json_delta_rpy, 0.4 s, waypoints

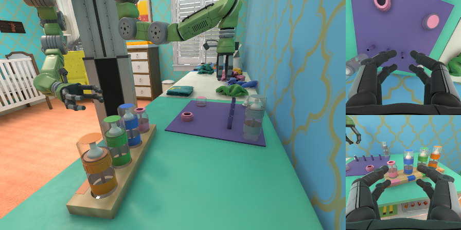R 449 82 151, 51 85 -14, 86 -51 0, 61, tips 19 -39 147, 18 38 146, -18 38 147, -18 -39 147. L 333 606 181, 0 -1 -100, -97 23 0, 28, tips 19 22 147, 18 -22 147, -18 -22 147, -18 22 146. Base. Camera 1030 344 322, -91 5 -40, 7 100 -5

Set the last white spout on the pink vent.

{"right": {"position": {"x": 0.0, "y": 0.1, "z": -0.1}, "rotation": {"roll": 0.1, "pitch": 0.0, "yaw": 0.0}, "thumb": {"thumb_x": 0.0, "thumb_y": 0.2, "thumb_z": 0.0}, "index": {"index_x": 0.0, "index_y": 0.8, "index_z": 0.0}, "middle": {"middle_x": 0.0, "middle_y": -0.1, "middle_z": 0.1}, "ring": {"ring_x": 0.0, "ring_y": -0.9, "ring_z": 0.0}}, "left": {"position": {"x": -63.5, "y": 154.3, "z": 5.3}, "rotation": {"roll": -0.1, "pitch": 0.1, "yaw": 19.6}, "thumb": {"thumb_x": 0.0, "thumb_y": 0.6, "thumb_z": -0.5}, "index": {"index_x": 0.0, "index_y": 0.4, "index_z": 0.0}, "middle": {"middle_x": 0.0, "middle_y": -0.1, "middle_z": -0.4}, "ring": {"ring_x": 0.0, "ring_y": -0.5, "ring_z": 0.0}}}
